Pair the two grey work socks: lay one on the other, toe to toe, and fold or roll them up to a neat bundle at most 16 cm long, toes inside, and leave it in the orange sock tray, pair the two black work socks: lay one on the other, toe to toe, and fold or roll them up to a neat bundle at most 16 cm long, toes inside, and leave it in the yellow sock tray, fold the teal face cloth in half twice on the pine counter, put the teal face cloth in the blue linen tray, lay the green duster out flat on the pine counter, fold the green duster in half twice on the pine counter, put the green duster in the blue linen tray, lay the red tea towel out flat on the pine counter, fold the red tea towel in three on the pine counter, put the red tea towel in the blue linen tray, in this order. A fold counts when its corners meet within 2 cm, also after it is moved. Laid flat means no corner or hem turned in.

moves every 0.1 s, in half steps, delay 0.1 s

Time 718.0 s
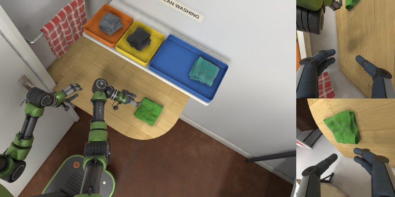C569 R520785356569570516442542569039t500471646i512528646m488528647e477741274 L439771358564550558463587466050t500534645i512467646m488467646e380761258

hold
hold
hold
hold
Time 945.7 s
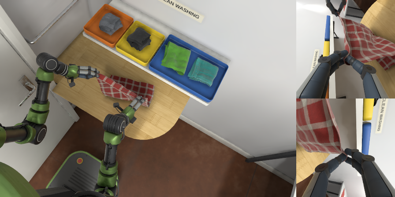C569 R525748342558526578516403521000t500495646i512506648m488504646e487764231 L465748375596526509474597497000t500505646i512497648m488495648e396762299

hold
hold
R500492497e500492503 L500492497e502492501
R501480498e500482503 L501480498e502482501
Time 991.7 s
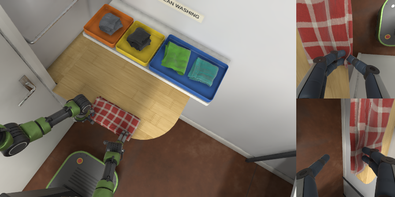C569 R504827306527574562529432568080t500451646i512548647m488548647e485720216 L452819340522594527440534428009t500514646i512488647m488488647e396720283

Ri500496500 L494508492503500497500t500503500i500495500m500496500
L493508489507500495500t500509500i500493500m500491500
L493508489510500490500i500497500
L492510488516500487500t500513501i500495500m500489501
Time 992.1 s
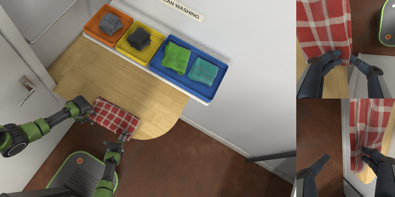C569 R504827306527574562529432568080t500451646i512548647m488548647e485720216 L451820339523593528441537428020t500518645i512480646m488482646e394721281

L494510492518500484500t500509501m500491501
L495506493516500487500t500502500i500497500
Lt500498500m500496500
L498500499m500501500
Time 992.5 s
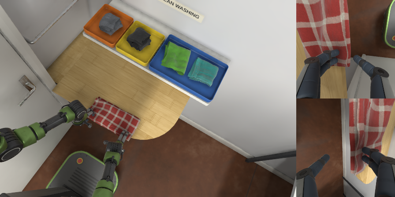C569 R504827306527574562529432568080t500451646i512548647m488548647e485720216 L450821338529589535443546431036t500528645i512476646m488473647e390721278

L500500500m500503500
Ri500497500 Li500501500m500504500
Lm500503500
hold
Lm500502500
Ri500498500m500498500 L498500499501500498500m500502500
R501500498500500500500t500504500i500496500m500495500 L498500499504500498500
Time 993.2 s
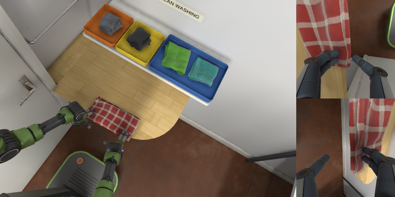C569 R504827306527574562529432568080t500451646i512548647m488548647e485720216 L450821338531588537444548432033t500525645i512476646m488475647e389721277

R500500500503500500500t500503500m500495500 L498502499507500495500m500503500
R500500500504500498500t500504500i500495500 L500504497511500493500
R500500500507500498500i500497500m500497500 L500504497513500490500
R500498500508500496500t500508499i500492500m500492500 L498504499514500489500m500502499
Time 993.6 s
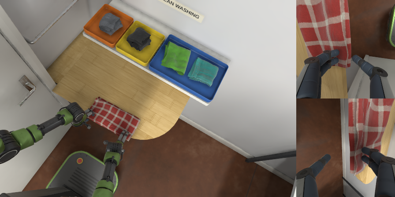C569 R504827307527572563529431567075t500454646i512547646m488547646e485720216 L450821338533585540445552434032t500525645i512476646m488476647e387721275

R498498499508500496500t500504499i500495500m500495500 L498504499514500486500
R498498499508500496500t500504500i500495500m500495500 L498504499514500486500
R498498499508500496500t500504500i500495500m500495500 L498504499516500487500
R498498499508500496500i500495500m500495500 L498504499516500487500m500502500
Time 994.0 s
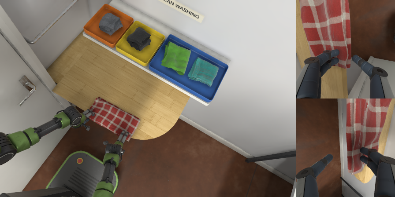C569 R504826307529569566527428563066t500460645i512543646m488543646e485720215 L450822338539579547449561439032t500525645i512476646m488476646e385720272

R498496499508500496500t500505500i500495500m500495500 L500504497516500487500
R498496499508500496500i500495500m500495500 L500506497514500489500
R500496500510500498500t500505500i500495500m500495500 L500506500514500489500
R499496502510500498500i500495500m500495500 L500504500514500489500
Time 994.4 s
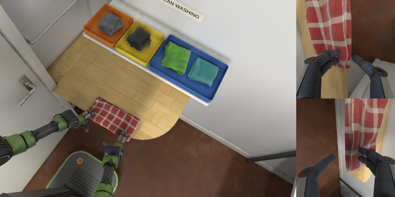C569 R504826307530565569526424560056t500465645i512538646m488538646e485720213 L451822338544573553454569444032t500525645i512476646m488477647e382720270

R499494502509500495500t500505500i500495500m500495500 L500504500514500489500
R500494500508500496500t500504500i500495500m500495500 L498504499512500489500
R500494500508500496500t500505500i500495500m500495500 L500504500512500489500
R502494501507500498500t500504500i500495500m500495500 L500504500510500490500m500501500
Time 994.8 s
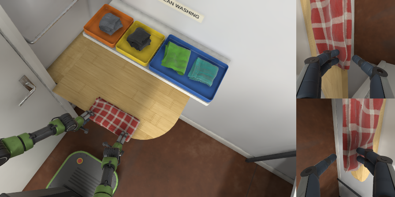C569 R504825307531562572525421557047t500470645i512534647m488534647e485720212 L451823338547567558457575449032t500525645i512476646m488477647e381720269

R500492503505500497500t500505500i500495500m500495500 L500504500510500490500
R502492504505500497500i500495500m500495500 L502502501512500492500t500496499i500503499m500504499
R502492504505500497500t500505500i500495500m500495500 L502500501512500492500t500496500i500503500m500503500
R502494504508500496500i500495500m500495500 L502500501509500492500t500497499m500503499
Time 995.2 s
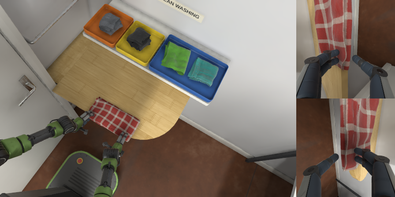C569 R504824308532559574523419554036t500475645i512528647m488528647e485720211 L451823339551560561461580453031t500525645i512477646m488477646e380720269

R501494506511500496500t500505500i500495500m500495500 L502498501509500492500t500493498i500506499m500506499
R500496503511500496500i500495500m500495500 L503498503509500492500t500499500i500501500m500501500
R500494503511500496500t500504500i500495500m500495500 L503496503508500494500t500496499i500503499m500503499
R500494503t500503500i500495500m500495500 L503494503t500500502i500503501m500502501
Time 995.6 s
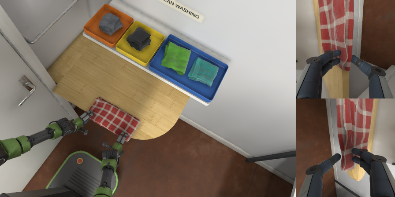C569 R505823309533554577522416550024t500480645i512522647m488522647e485720211 L451823339553554565465584458022t500519644i512481646m488480646e380720268

R502492504503500500500t500505500i500495500m500495500 L503492503t500498501m500503501
R502490504496500502500i500495500m500495500 L503490503497500503500t500498501i500503501m500503501
R502488504489500504500t500505500i500495500m500495500 L500488503492500506500t500496500i500505500m500505500
R503486503482500506500i500495500m500495500 L502486501486500511500t500495500i500506500m500505500
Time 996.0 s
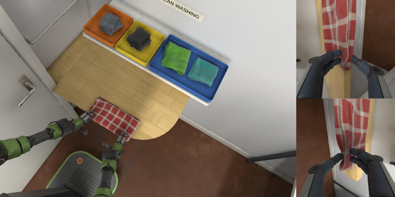C569 R505822309534553578521415548015t500485645i512517647m488517647e485720211 L452822340554553566466585459018t500517645i512483647m488482647e379720268

R500484503477500510500t500505500i500495500m500495500 L502484501480500515500t500495500i500506500m500506500
R500484503473500511500t500505500i500495500m500495500 L503484503478500518500t500495500i500507500m500506500
R500484503474500513500t500505500i500495500m500495500 L503484503478500518500t500494499i500507499m500507499
R500488503480500509500t500505500i500494500m500494500 L502490501483500515500t500494500i500508499m500507500
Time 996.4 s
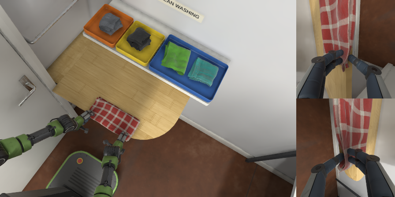C569 R505820310531562572525422557005t500490646i512512647m488512647e485720211 L452820340550562560460578452009t500514646i512487648m488487647e380720268

Rt500506500i500494500m500494500 L502494501t500494500i500508499m500506500
Rt500502499i500493499m500493499 Lt500498499i500508499m500506499
Ri500492499m500491499 Li500503499m500508499
Ri500491498m500491498 Lt500493497i500506497m500505498
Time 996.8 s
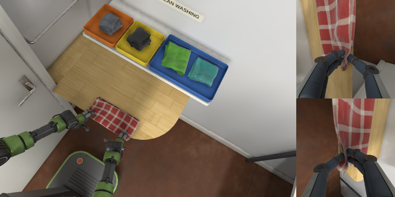C569 R505819310528570566527428564002t500489647i512509648m488509648e485720213 L452819340546569556456572446004t500513647i512491649m488492648e382720270

Rt500511496i500493497m500493497 Lt500486495i500510495m500508496
Rt500518493i500489494m500489494 Lt500481491i500515493m500512493
Rt500523489i500485492m500485492 Lt500479491i500516493m500514493
Lt500481491
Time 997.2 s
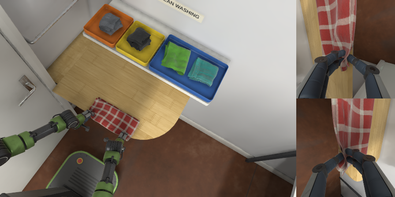C569 R505819310529570566527428564001t500490647i512507648m488508648e485720213 L452819340546569556456572447000t500510646i512492647m488494647e382720270

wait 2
R501494498 L498494499
R501484498 L498484499
R500468500 L498468499
R500454500 L500454500
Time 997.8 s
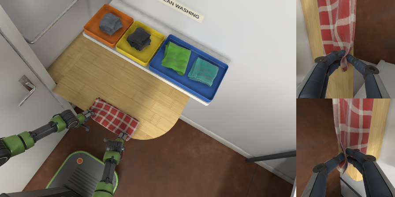C569 R505818310528570566528428564000t500490647i512507648m488508648e485720212 L452818340546570555456572446000t500510646i512492647m488494647e381720269

R502440504 L502440504
R505430509503500500500 L504430508501500498500
R509426518 L510426516
R514426521504500498500 L514424524504500498500
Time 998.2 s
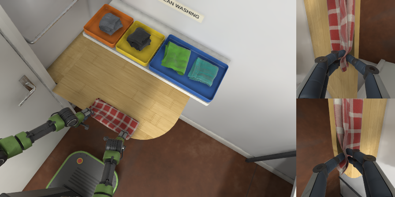C569 R506810311528570566528428564000t500490647i512507648m488508648e484720209 L453810341546570555456572446000t500510646i512492647m488494647e379719267

R516426528 L516426528
R517426529 L517426529
R519426531504502498500 L517428529503500497500
R520428529 L520428529503500497500
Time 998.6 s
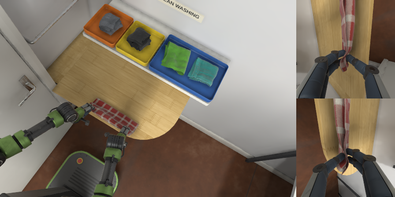C569 R508799315529569567527427563000t500490647i512507648m488508648e484719208 L455799345546569556456573447000t500510646i512492648m488494647e378719266

R524430527504500498500 L523430529504500495500
R526430529504500498500 L527430527
R527430527505500497500 L527430527504500498500
R530430527 L530430527504500498500
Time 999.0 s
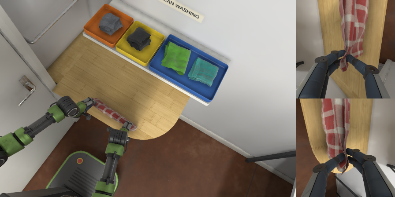C569 R512786320529567568527426561000t500490647i512507648m488508648e484720210 L459786350548567557458574448000t500510646i512492648m488494647e380720268

R531430525504500498500 L530430527504500498500
R531430525504500498500 L531430525505500497500
R531430522505500497500 L529430524
R529430521505500497500 L529430521504500495500
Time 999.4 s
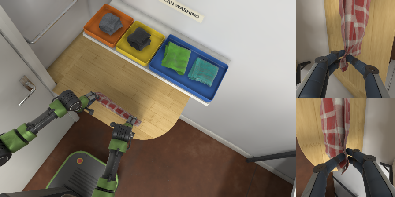C569 R517776324530565570526424560000t500490647i512507648m488508648e484720213 L464776355548565559458576450000t500510646i512492648m488494647e383720270

R530430520505500497500 L530428520504500495500
R530430520505502497500 L530428520504500495500
R532430518505500497500 L532430518505500497500
R533430516507500498500 L532430518505500497500
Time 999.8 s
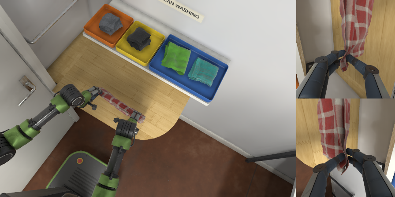C569 R522765328531563571525422557000t500490647i512507648m488508648e484720216 L469765358550563560460578451000t500510646i512492648m488494647e386721274

R533430516507500498500 L533430516505500497500
R534430515507500498500 L534430515507500495500
R536430513505502497500 L536430513
R536428513505500497500 L534430512505500497500
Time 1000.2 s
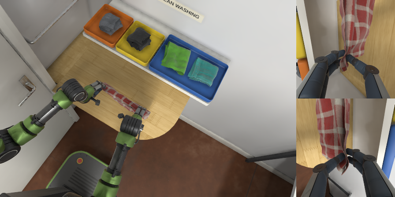C569 R527754331532560574524420555000t500490646i512507648m488508648e485721219 L474754361551560562462580454000t500510646i512492648m488494647e390721277

R536428513505500497500 L536428513504500495500
R534428512505500497500 L534430512504500495500
R534430509507500498500 L534428512505500494500
R534428509507500498500 L534428509507500495500
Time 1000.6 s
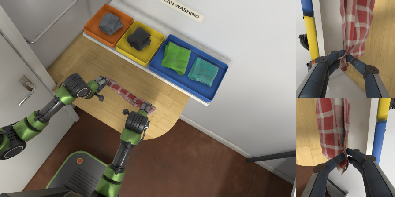C569 R532744333532558575523418553000t500490646i512507648m488508648e486721223 L479744363552558563463581455000t500510646i512492648m488494647e394721281

R532428508507500498500 L532428508507500495500
R531426510508500496500 L531426507507500495500
R529428508508500496500 L529428508507500495500
R529426508509500495500 L528426507508500494500
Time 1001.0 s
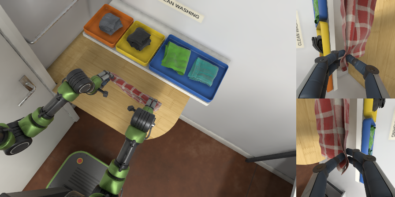C569 R538732335533554577522416549000t500490646i512507648m488508648e489721229 L485732365553554565465584458000t500510646i512492648m488494647e400720286

R528426507509502495500 L528426507509500492500
R526426506512502494500 L528426507509500492500
R527426504512500494500 L526426506509500492500
R527426504512500494500 L526424506509500492500
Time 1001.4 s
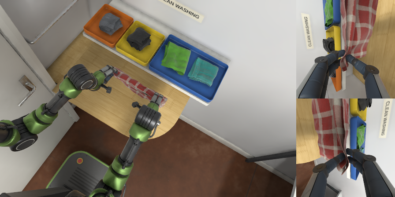C569 R542721336535549580520413545000t500490646i512507648m488508648e492720233 L490721366555549567469587462000t500510646i512492648m488494647e405719289

R527426504512500494500 L526426503509500492500
R527426504511500496500 L527426504512500492500
R526424503511500496500 L526426503512500492500
R523426503509500495500 L525426505509500492500
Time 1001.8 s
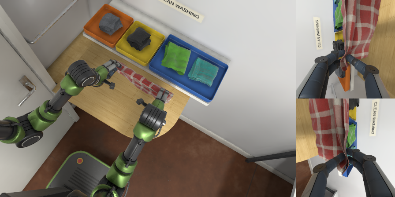C569 R547711337536544583518410540000t500490646i512507648m488508648e494719237 L494710367557544569472590466000t500510646i512492648m488494647e409718291

R522428502509500495500 L522430502508500494500
R519436502509500495500 L520436501508500494500
R516448500508500496500 L516448500507500495500
R511460499 L510460500505500497500
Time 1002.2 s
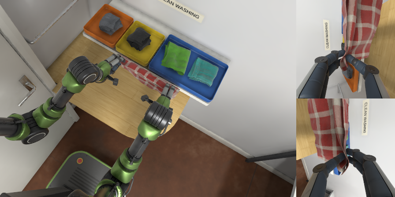C569 R550700338537539585515408535000t500491646i512507648m488508648e498718242 L498699368559539571475592470000t500510646i512492648m488494647e414716295

R507474498504500498500 L506474499
L501486498503500497500
L498494499501500498500
hold
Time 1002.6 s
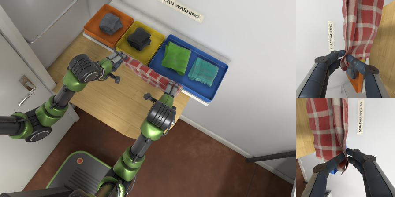C569 R552695338537536586515407533000t500491646i512507648m488508648e500717244 L499694368559536572477593472000t500510646i512492648m488494647e417715296

hold
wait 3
R496500499 L497498497
L495498496
R494498498
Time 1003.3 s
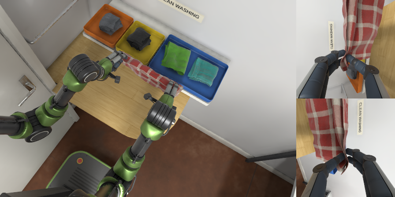C569 R552695338537536586514407533000t500491646i512507648m488508648e500718244 L499694368559536572477593473000t500510646i512492648m488494647e417715296

hold
hold
hold
hold
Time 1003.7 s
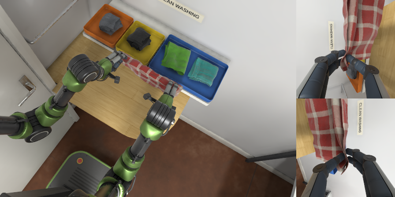C569 R552694338537536586514407533000t500491646i512507648m488508648e500718244 L499694368559536572477593473000t500510646i512492648m488494647e417715296

hold
R498498499 B500494500
B500482500
B501467500
B501455500
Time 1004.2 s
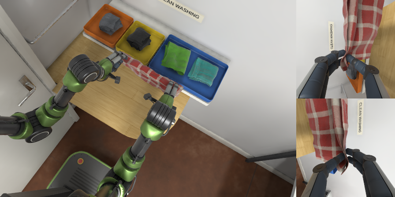C569 R554694337537536586514407533000t500491646i512507648m488508648e505718240 L501694367559536572478593472000t500510646i512492648m488494647e423715293

B501449500
B501448500
B501454500
B501464500
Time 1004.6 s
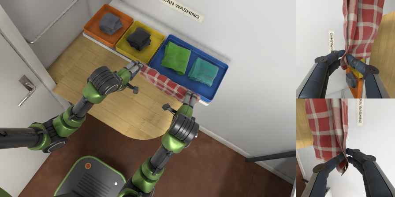C569 R576695325537536586515407533000t500491646i512507648m488508648e524718230 L523694355559536572477593473000t500510646i512492648m488494647e441715283

B501479500
hold
hold
hold
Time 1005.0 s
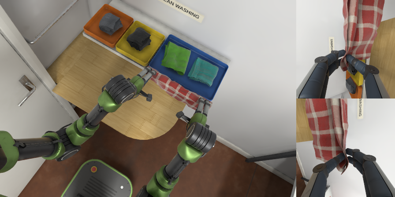C569 R582695322537536586514407533000t500491646i512507648m488508648e529718228 L529694352559536572477593473000t500510646i512492648m488494647e445715280

hold
hold
hold
hold
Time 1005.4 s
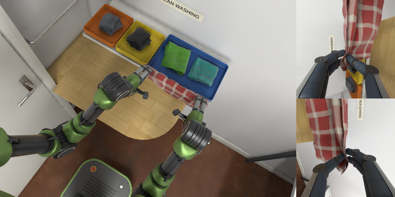C569 R580694323537536586514407533000t500491646i512507648m488508648e528718228 L527694353559536572477593473000t500510646i512492648m488494647e446715280

hold
hold
hold
hold
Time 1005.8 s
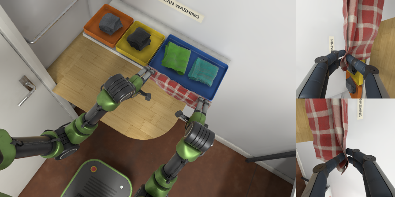C569 R582695322537536586515407533000t500491646i512507648m488508648e529718228 L529694352559536572477593473000t500510646i512492648m488494647e446715280

hold
hold
R503496503 L503496503
R506492508 L506492508
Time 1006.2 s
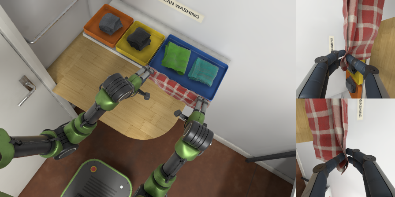C569 R581694323537536586514407533000t500491646i512507648m488508648e529718228 L528694353559536572477593473000t500510646i512492648m488494647e446715280

R509484518 L509486518
R515480525501500498500 L514482524501500498500
R522476533 L519476534
R525476539503500500500 L525476539
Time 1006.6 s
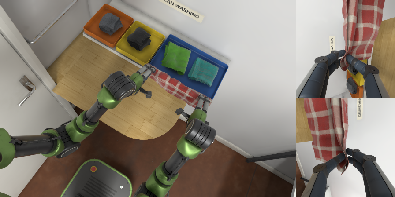C569 R583693326537536586514407533000t500491646i512507648m488508648e531716232 L530692355559535572477593473000t500510646i512492648m488494647e449713283

R528478541 L527478543501500498500
R529482544 L529484544
R527486546500500500500 L529486544500500500500
R527490546 L527490546
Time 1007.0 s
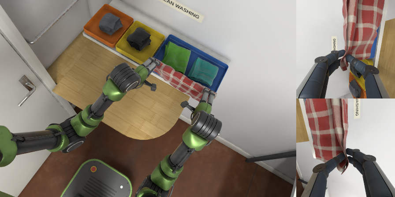C569 R587690332537535586514406532000t500491646i512507648m488508648e535714237 L534690361559535572478594473000t500510646i512492648m488494647e453711287

R528492548497500500500 L529492547499500502500
R528494548 L528492548496500502500
R529492550496500502500 L529494550
R531492548 L529494550496500502500
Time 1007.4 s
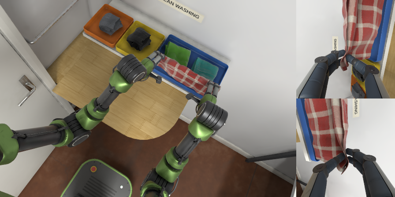C569 R592689339537536586515407533000t500491646i512507648m488508648e539710244 L539689369559536572477593472000t500510646i512492648m488494647e458707292

R531494548496500502500 L529494550
R529496550 L529494550497500503500
R529496550497500500500 L529496550
R529494550497500500500 L529496550497500503500
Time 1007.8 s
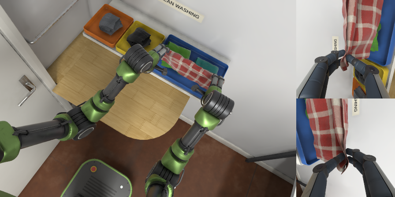C569 R598688348536538585516408535000t500491646i512507648m488508648e544705252 L545688378559538571476592470000t500510646i512492648m488494647e463701299

R528494548496500502500 L526496550
R528496548496500502500 L526496550496500502500
R526496550496500502500 L526496550
R528498551 L528496548496500502500
